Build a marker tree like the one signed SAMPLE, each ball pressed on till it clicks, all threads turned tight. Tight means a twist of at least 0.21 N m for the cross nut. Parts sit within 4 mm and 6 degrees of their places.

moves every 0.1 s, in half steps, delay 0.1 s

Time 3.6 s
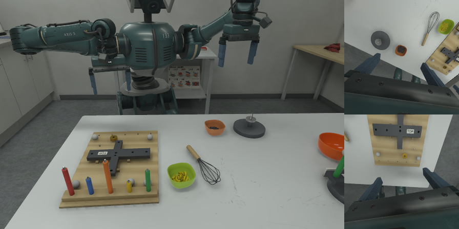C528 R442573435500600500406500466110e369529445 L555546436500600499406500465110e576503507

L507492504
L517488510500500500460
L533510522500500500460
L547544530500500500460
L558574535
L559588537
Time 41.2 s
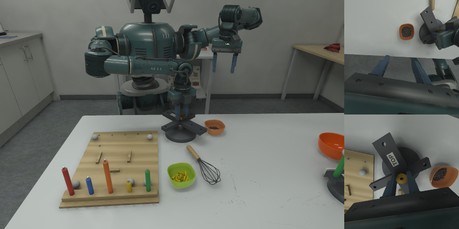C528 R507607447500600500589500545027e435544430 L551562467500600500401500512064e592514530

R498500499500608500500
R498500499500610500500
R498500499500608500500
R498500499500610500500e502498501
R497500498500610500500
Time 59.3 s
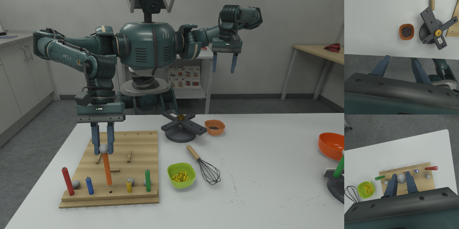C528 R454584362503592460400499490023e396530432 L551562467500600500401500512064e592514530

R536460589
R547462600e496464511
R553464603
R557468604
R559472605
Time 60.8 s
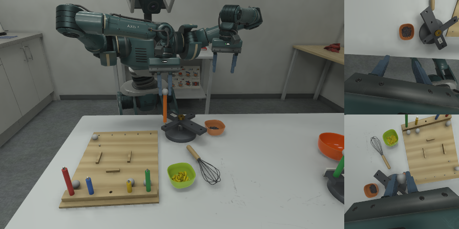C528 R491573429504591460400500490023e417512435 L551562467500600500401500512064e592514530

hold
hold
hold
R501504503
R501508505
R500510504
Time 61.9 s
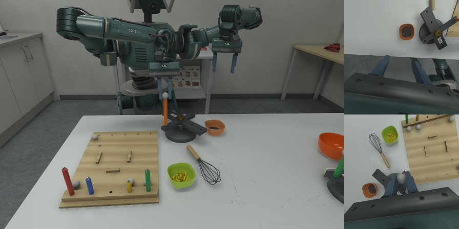C528 R491577430505592460400501490023e417515434 L551562467500600500401500512064e592514530

R500514500
hold
hold
R500504500500500500513
hold
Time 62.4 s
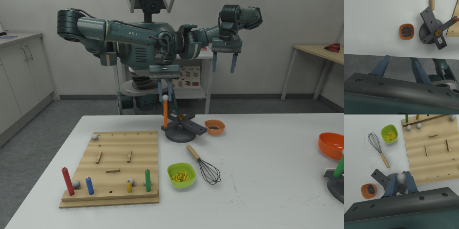C528 R491579430505591460400501490023e418516433 L551562467500600500401500512064e592514530

hold
hold
hold
hold
R498478499e496484507
R498456496
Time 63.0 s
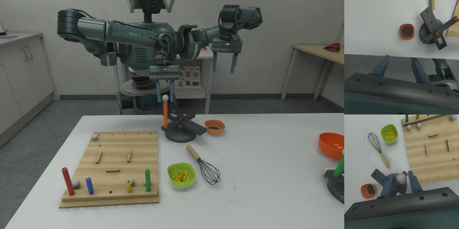C528 R491580430505592460400501490036e418516433 L551562467500600500401500512064e592514530

R491450483
R481462465
R469492442
R460524427
R454550417
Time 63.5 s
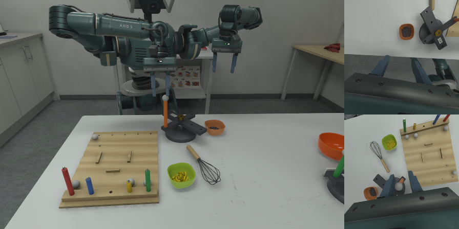C528 R486572421505592460400501490036e411513435 L551562467500600500401500512064e592514530

R453562414499500502500e457538491
R455568415e463538492
R457570419e469540493
R459574420e474544494
R460576418e481544493
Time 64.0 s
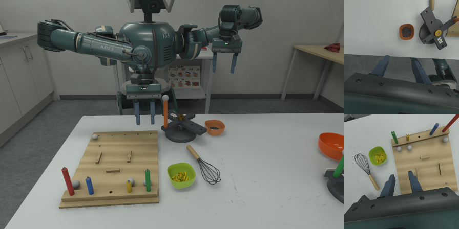C528 R474589399504592460400500490036e401524432 L551562467500600500401500512064e592514530

R464576420e488546493
R466574420e497542493
R475570425
R484560432
R493544449
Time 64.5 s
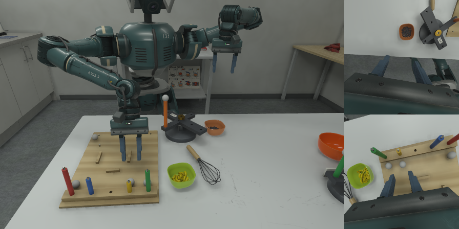C528 R466609378504592460400500490036e399535430 L551562467500600500401500512064e592514530

R500528465
R503514483
hold
hold
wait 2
R501518491
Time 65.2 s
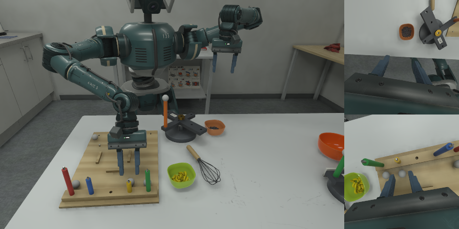C528 R465614372504591460400500490036e402540429 L551562467500600500401500512064e592514530

R502538485
R502546489
R502536497
R503520499
hold
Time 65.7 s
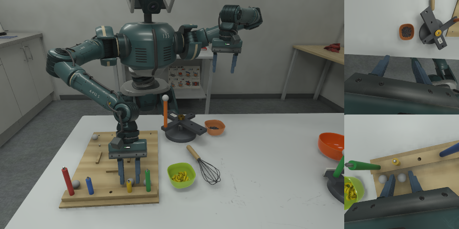C528 R466622370504591460400500490036e404545428 L551562467500600500401500512064e592514530

hold
R498500499500500500475
hold
hold
hold
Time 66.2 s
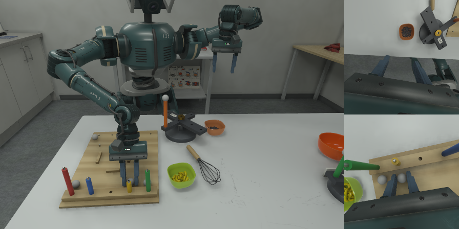C528 R466623369504591460400500490025e405546428 L551562467500600500401500512064e592514530

hold
hold
R501484503e497484501
R501464503e495476501
R501442494e495472501
R501436482e499474502
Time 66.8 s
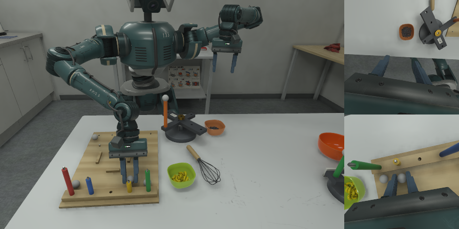C528 R466619370504591459400500490024e404543428 L551562467500600500401500512064e592513530

R505436468e509476501
R506450462e520486498
R505474464e522492499
R505494473e517504499
R502502485e510506499
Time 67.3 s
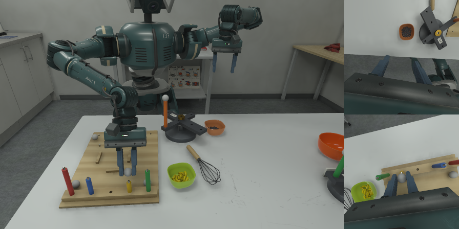C528 R467606362504592460400500490024e407538428 L551562467500600500401500512064e592514530

hold
hold
hold
R501504498
R502508497
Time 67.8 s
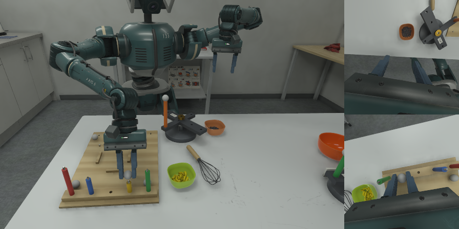C528 R467606360504592460400500490024e408539428 L551562467500600500401500512064e592514530

R501510498
R500510500
R498512499
R498512499
hold
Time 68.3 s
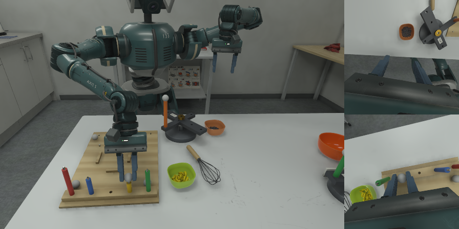C528 R467608360504591460400500490024e409540428 L551562467500600500401500512064e592514530

hold
hold
R500514500502500501500
R498528499503500502500
R497534501
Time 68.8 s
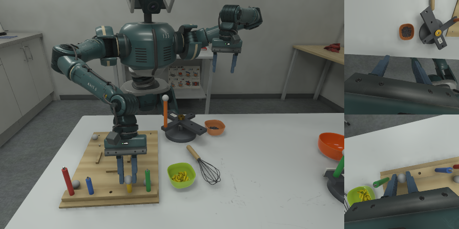C528 R467610360504592460400500490024e409541428 L551562468500600500401500512064e592514530

R496544502505500503500
R495552501
R495556501
R493552503508500502500
R495542504
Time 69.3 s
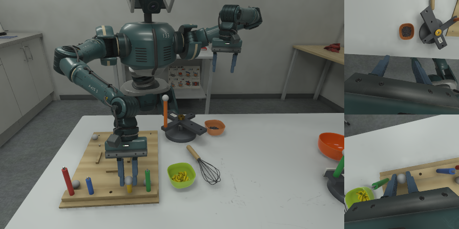C528 R467612359504592460400500490024e411543428 L551562468500600499401500512064e592514530

R495526504503500502500
R495510504501500503500
R498496503500500500500
R498482503500500500500e498482499
R500474500
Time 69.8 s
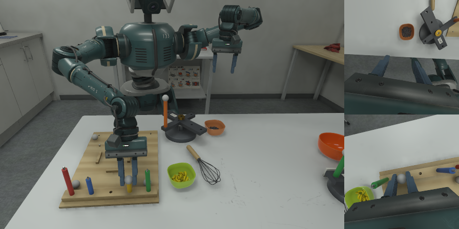C528 R467612360504592460400500490023e409543428 L551562467500600500401500512064e592514530

R500472500
R500480500
R500482500
R500488500
R500496500
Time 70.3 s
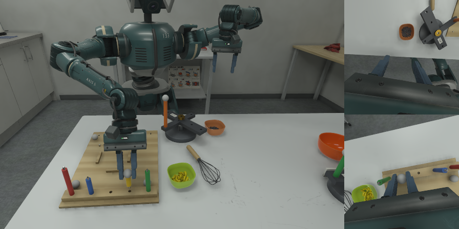C528 R467606360504592460400500490023e409539428 L551562467500600500401500512064e592514530

hold
hold
hold
R503480514
R510458529
R527442549
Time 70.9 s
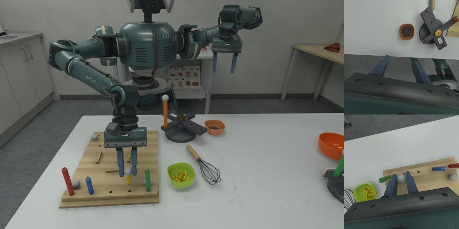C528 R468603362504592460401500490023e408538428 L551562467500600500401500512064e592514530

R545440569
R561446581e518456506
R572456587
R579466586
R582474586
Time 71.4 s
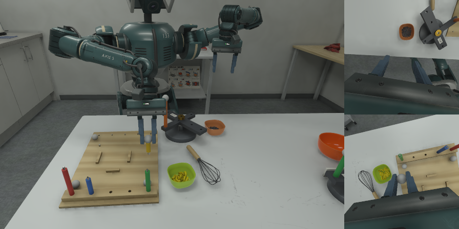C528 R482589381504591460400500490023e410528430 L551562467500600500401500512064e592514530

R583480587e561478506
R584484585e571478510
R584492585e576484513
R587498584
R587504584
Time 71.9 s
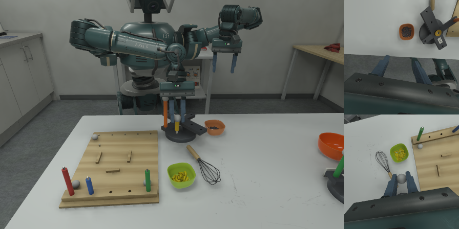C528 R504585404504591460400500490023e427523432 L551562467500600500401500512064e592514530

R586512582
R581522576e581508527
R567530563
R545534541
R524534521
